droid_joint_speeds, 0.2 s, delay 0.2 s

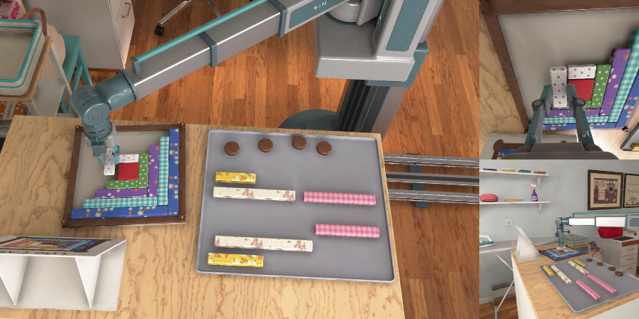R joints -38 90 197 198 0 -90 123, 720 528 59, 0 0 -100, -100 -9 0, 27. Torso joints 660. Camera 373 1256 1220, -1 -54 -84, -100 -3 3

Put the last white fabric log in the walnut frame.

[-0.01, -0.07, 0.001, 0.001, 0.00, 0.07, 0.01, 0.82, 0.000]
